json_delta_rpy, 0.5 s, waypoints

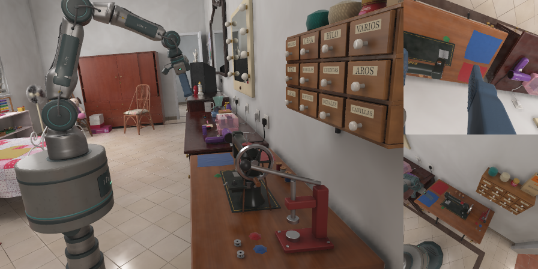R 549 198 1164, 23 15 -96, -2 99 15, 90. Camera 563 -1090 1278, 2 97 -25, 100 -5 -8

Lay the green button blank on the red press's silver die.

{"arm": {"position": {"x": 31.1, "y": -25.2, "z": -124.6}, "rotation": {"roll": 1.9, "pitch": -13.6, "yaw": -2.2}, "grip": 0.52}}
